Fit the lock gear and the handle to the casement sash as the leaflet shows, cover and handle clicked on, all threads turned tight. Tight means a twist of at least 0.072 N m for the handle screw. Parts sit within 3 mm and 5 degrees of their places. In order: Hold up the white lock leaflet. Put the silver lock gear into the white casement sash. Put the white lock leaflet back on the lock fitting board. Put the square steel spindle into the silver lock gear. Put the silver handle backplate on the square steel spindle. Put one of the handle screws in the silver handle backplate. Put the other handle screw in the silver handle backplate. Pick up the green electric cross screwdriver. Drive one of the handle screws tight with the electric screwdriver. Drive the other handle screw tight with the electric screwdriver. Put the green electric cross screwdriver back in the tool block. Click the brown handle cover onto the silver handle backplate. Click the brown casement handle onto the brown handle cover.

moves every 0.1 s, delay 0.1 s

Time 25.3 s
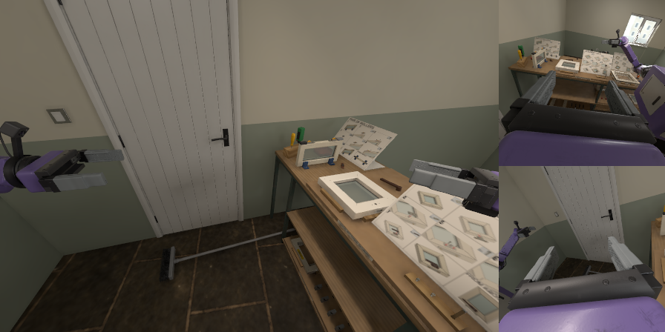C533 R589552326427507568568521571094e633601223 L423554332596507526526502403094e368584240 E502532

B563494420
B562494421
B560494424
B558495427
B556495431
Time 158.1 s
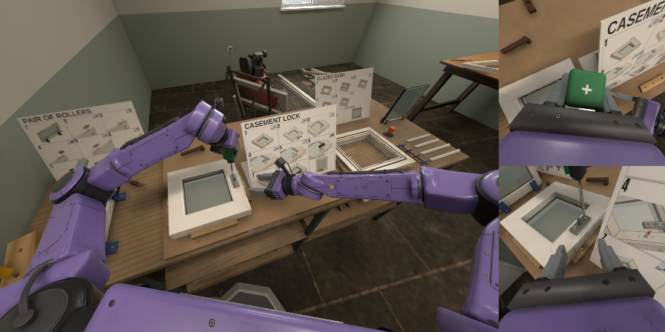C550 R506635340424553538544500590059e608562281 L484602358515583554596501472046e402588304 E508549

L502484495500506500500
L504484491500506500500
L506488483501505500500
L508492477501503500500
L508499477
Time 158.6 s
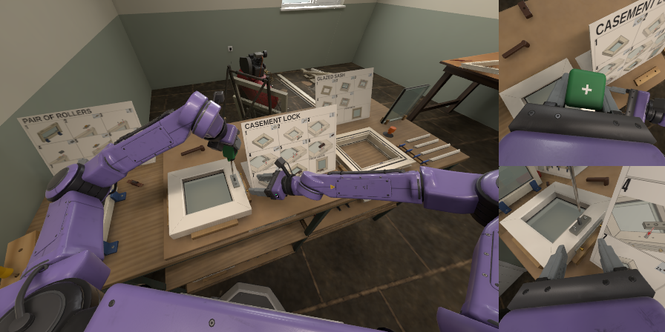C550 R506635340424553537544500590059e608562281 L486596353519582554594501465046e402585304 E508549

L506503481
L504506489
L502506495
hold
hold
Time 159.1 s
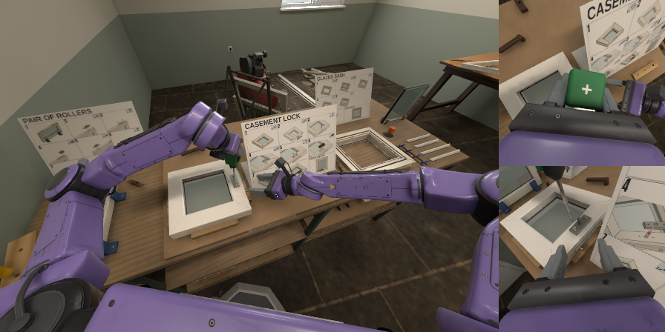C550 R506635340424553538544500590059e608562281 L488598348519582553594501465046e402585304 E508549

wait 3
L500501499
L501502499
L501505499
L501506499
L501507499e500508499
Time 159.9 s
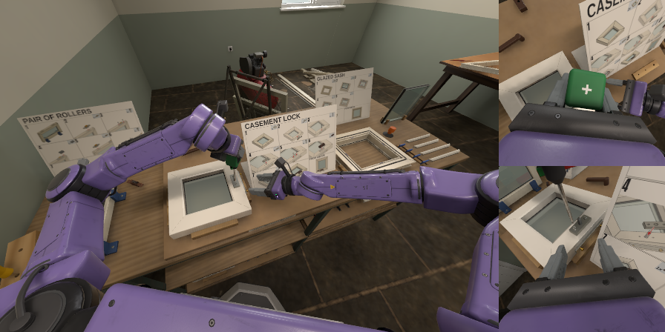C550 R506635340424553538544500590059e608562281 L489599348519582553594501465046e402586304 E508549

L501507499
L500506499
L500506499
L500505499
L500506499
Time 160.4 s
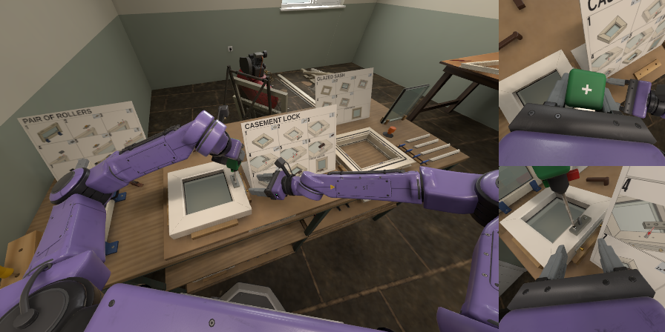C550 R506635340424553538544500590059e608562281 L489603348520582554594501465046e402589304 E508549

L500507500
hold
hold
L500508501
hold
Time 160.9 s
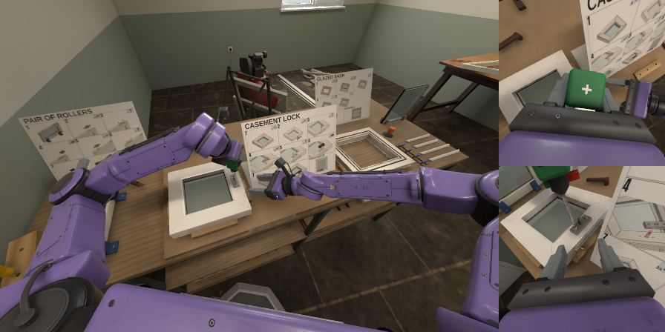C549 R506635340424553538544500590059e608562282 L489603348520581555594501465046e401589304 E508549

L500508501
hold
L500509501
hold
hold
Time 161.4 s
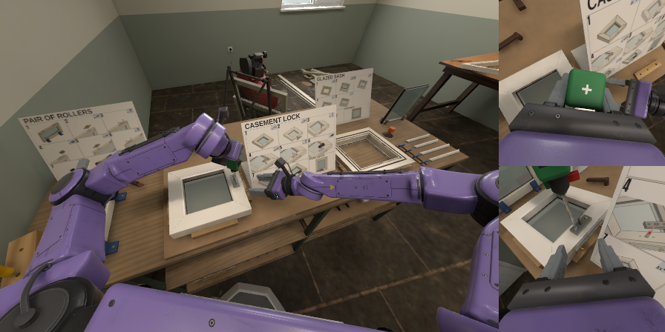C549 R506635340424553538544500590059e608562282 L489603348520581555594501465046e401589304 E508549

hold
L500509502
hold
hold
hold
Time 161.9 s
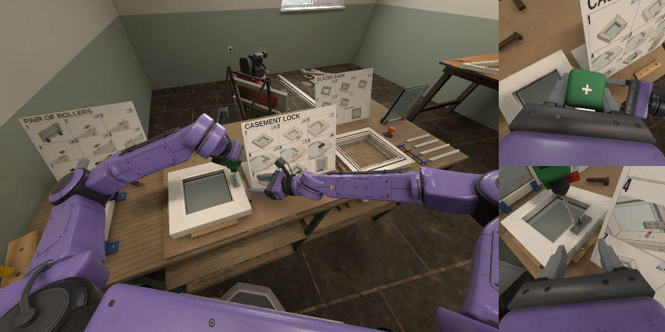C549 R506635341424553538544500590059e608562282 L489603348520581555594501465046e401589304 E508549

hold
hold
hold
hold
hold
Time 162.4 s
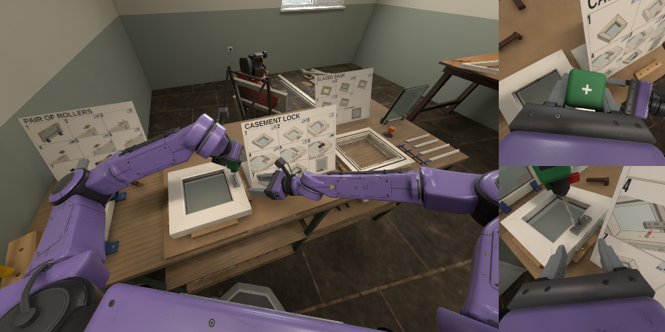C549 R506635340424553538544500590059e608562282 L489603348520581555594501465046e401589304 E508549

hold
hold
hold
L500506500498501500500
hold
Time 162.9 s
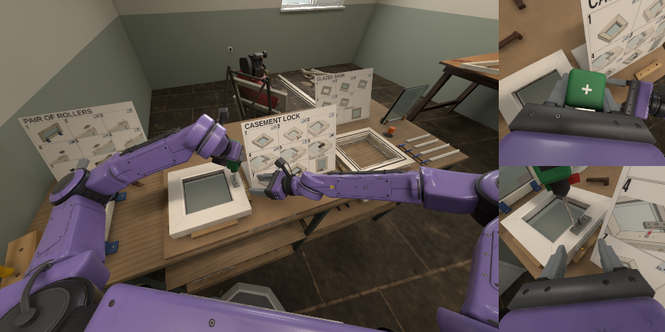C549 R506635340424553538544500590059e608562282 L489604348520581555594501465046e401590304 E508549

hold
hold
hold
hold
hold
